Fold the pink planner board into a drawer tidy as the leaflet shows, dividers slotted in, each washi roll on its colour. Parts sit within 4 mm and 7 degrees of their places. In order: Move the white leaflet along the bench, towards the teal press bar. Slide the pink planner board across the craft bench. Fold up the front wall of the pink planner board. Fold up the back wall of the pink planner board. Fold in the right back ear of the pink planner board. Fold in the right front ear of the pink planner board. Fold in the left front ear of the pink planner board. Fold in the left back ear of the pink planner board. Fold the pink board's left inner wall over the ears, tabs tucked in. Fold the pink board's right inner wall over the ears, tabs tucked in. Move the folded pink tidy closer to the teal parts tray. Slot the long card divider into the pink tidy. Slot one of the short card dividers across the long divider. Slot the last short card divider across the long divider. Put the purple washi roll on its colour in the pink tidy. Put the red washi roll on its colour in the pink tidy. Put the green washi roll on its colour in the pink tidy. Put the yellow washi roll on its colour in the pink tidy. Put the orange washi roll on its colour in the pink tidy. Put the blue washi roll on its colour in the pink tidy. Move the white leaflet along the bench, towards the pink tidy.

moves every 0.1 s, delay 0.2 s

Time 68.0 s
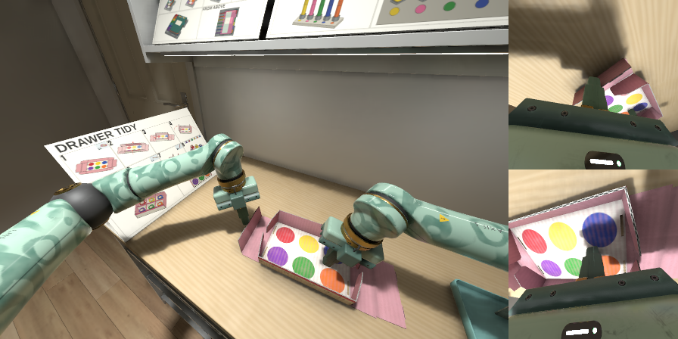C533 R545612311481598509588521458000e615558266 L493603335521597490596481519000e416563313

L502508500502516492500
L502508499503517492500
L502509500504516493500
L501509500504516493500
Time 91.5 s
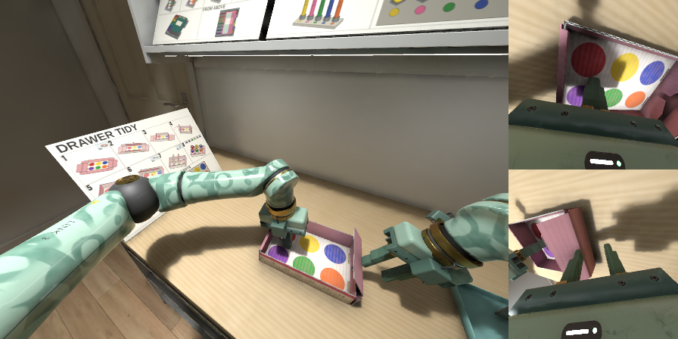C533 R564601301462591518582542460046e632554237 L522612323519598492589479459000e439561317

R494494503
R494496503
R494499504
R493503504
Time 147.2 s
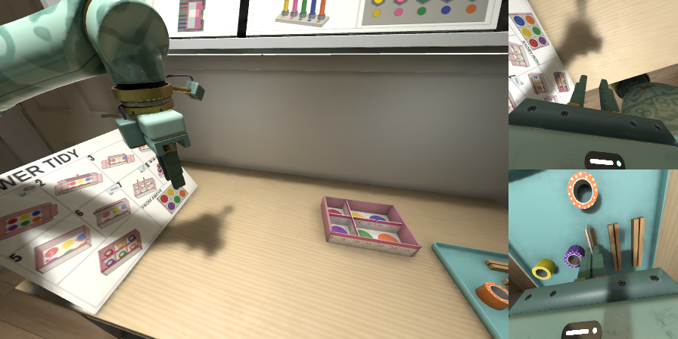C533 R645600285500600500523500597001e635543214 L462551317500600500570500429024e394518298

R491481509500518500500
R487488513500518500500e499489512 Le500501500
R483493516500518500500
R482496517500517500500
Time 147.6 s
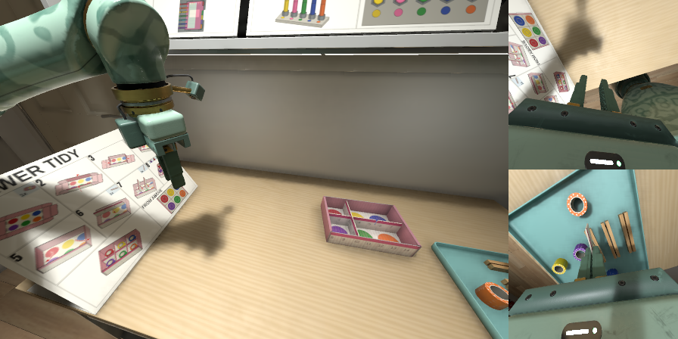C533 R642589288500600500544500590001e635540216 L462551317500600500570500429024e395518298

R482499517500517500500
R483499517500518500500
R482499517501518500500
R482499518501518500500
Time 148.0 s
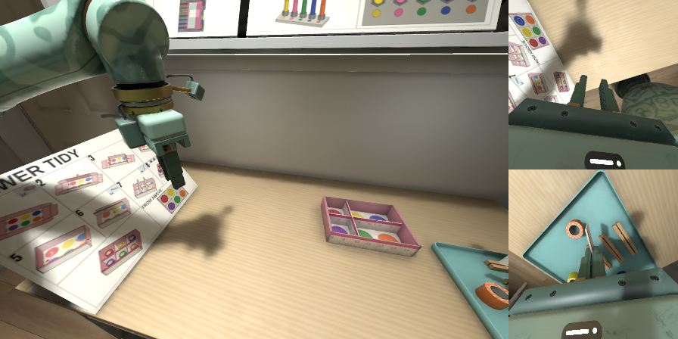C533 R635588295500600499566500575001e634536223 L462551317500600500570500429024e395518298

R482499518500518500500
R482499517500518501500
R482499517501518500500
R482499517501517500500
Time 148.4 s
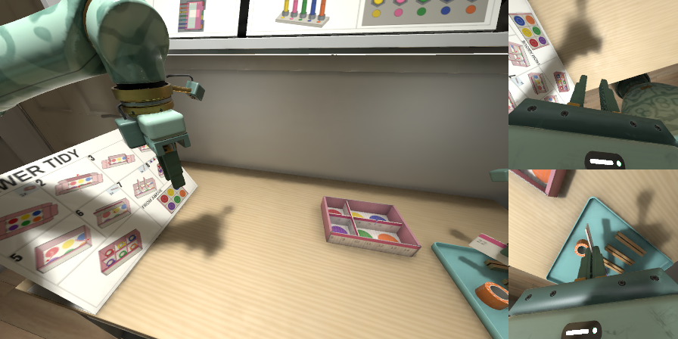C533 R627588303500600499584500554001e633534231 L462551317500600500570500429024e395518298

R482499517501517500500
R482500517500518500500
R482500517500518500500e492494520
R482499517501518500500e492496519
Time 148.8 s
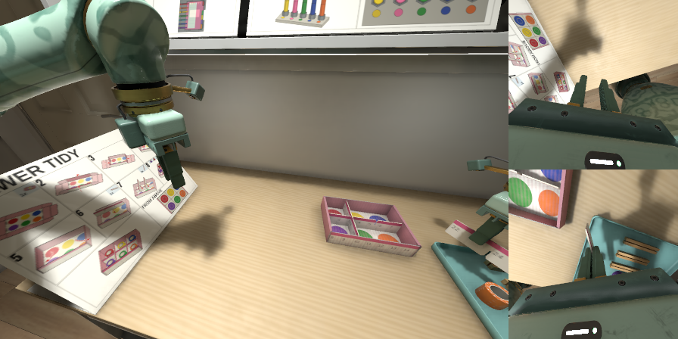C533 R620587311501600500596499529001e630533239 L462551317500600500570500429024e395518298

R482498517501518500500e492498518
R482500517500517501500
R482500518500517500500
R482500517501518500500
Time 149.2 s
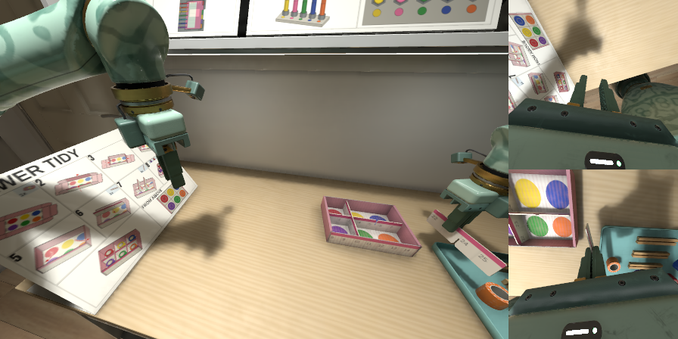C533 R612587318501600499600499502001e627532247 L462551317500600500570500429024e395518298

R482500517501518500500
R482502517500517500500
R481503518500516500500
R481505519501514500500
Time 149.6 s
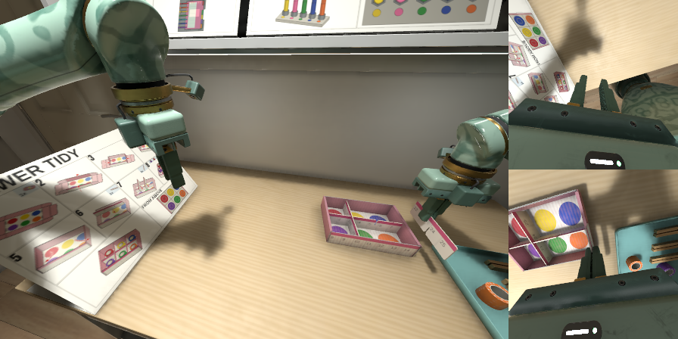C533 R604588326501600499597499476001e622532256 L462551317500600500570500429024e395518298

R479505521501508500500
R478506521
R479505519
R483504515
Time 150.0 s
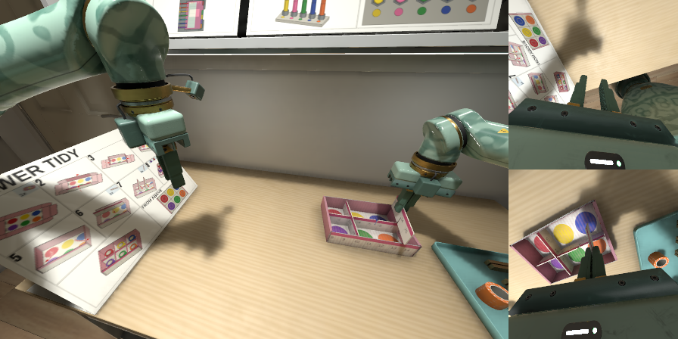C533 R595590335501600499592499460001e616533265 L462551317500600500570500429024e395518298

R491502509
hold
hold
hold
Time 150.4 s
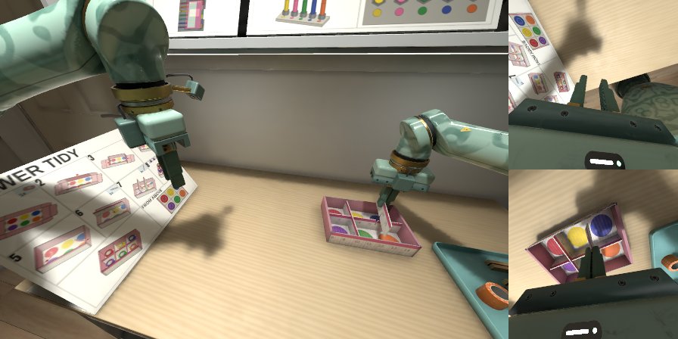C533 R590592341501600499592499460001e610534272 L462551317500600500570500429024e395518298

hold
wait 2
R500503500500501500500
R500507500
R500509500
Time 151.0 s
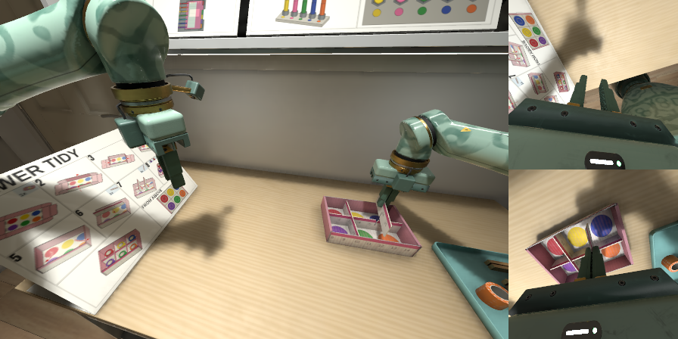C533 R590592341501600500592499460001e610534272 L462551317500600500570500429024e395518298

R500507500
R500506500
R500506499
R499509500500495500500
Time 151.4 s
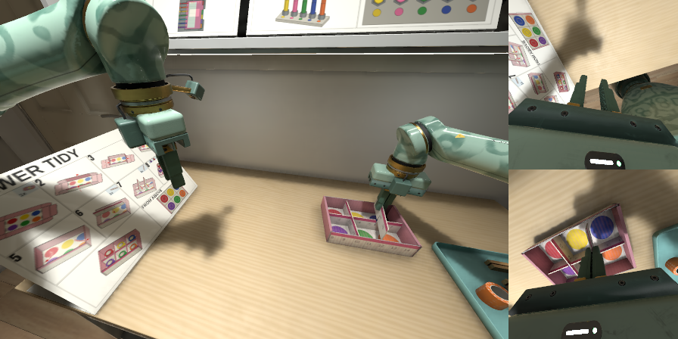C533 R590596341501600499592499460001e610536272 L462551317500600500570500429024e395518298

R498512500500489500500
R497514500500486500500
R497514500500487500500
R498514500501492500500
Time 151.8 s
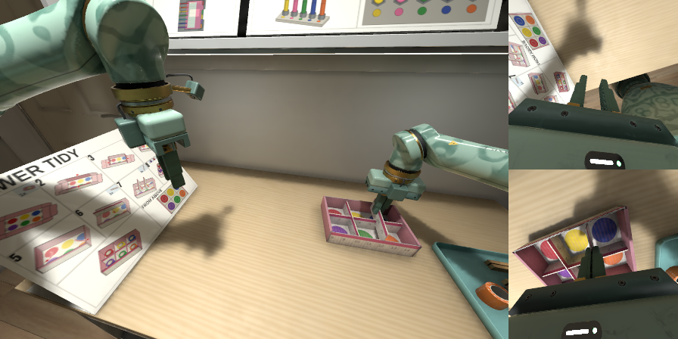C533 R589600341501600499594499467001e609538273 L462551317500600500570500429024e395518298

R500513500
R501508500
hold
R500501499500500500500
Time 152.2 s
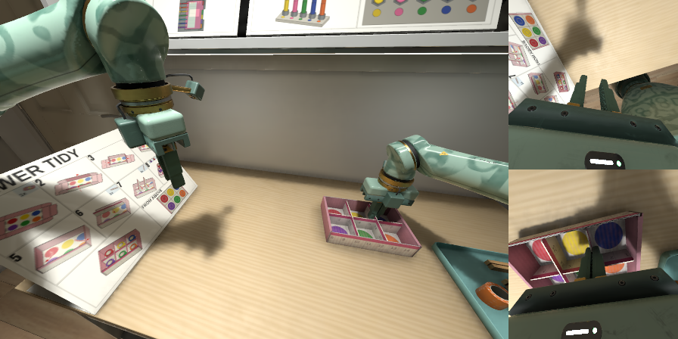C533 R589606341500600500598500479001e609541273 L462551317500600500570500429024e395518298

hold
R500501499500500500515
hold
hold
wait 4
